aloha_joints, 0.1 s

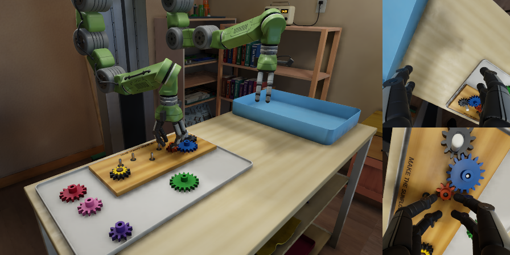R joints -13 -14 39 84 126 140 111, 435 -118 848, 0 0 -100, 89 46 0, 30, tips 18 -24 147, 18 22 147, -18 17 145, -18 -16 145. L joints 5 4 79 26 126 140 -116, 565 240 995, 0 0 -100, 55 -84 0, 126, tips 18 74 147, 18 -74 147, -18 -74 147, -18 74 147. Torso joints 749. Camera 1119 -601 1279, -69 59 -41, 65 76 1
[0.086, 0.076, 1.374, 0.453, 2.201, 2.441, -2.019, 1.00, 0.018, 0.074, 0.147, 0.018, -0.074, 0.147, -0.018, -0.074, 0.147, -0.018, 0.074, 0.147, -0.222, -0.248, 0.679, 1.473, 2.195, 2.447, 1.939, 0.24, 0.018, -0.024, 0.147, 0.018, 0.022, 0.147, -0.018, 0.017, 0.145, -0.018, -0.016, 0.145, 0.749]

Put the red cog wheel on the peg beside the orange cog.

[0.085, 0.076, 1.374, 0.453, 2.201, 2.441, -2.019, 1.00, 0.018, 0.074, 0.147, 0.018, -0.074, 0.147, -0.018, -0.074, 0.147, -0.018, 0.074, 0.147, -0.123, -0.296, 0.764, 1.471, 2.140, 2.521, 1.784, 0.26, 0.018, -0.024, 0.147, 0.018, 0.024, 0.147, -0.018, 0.023, 0.146, -0.018, -0.023, 0.146, 0.749]
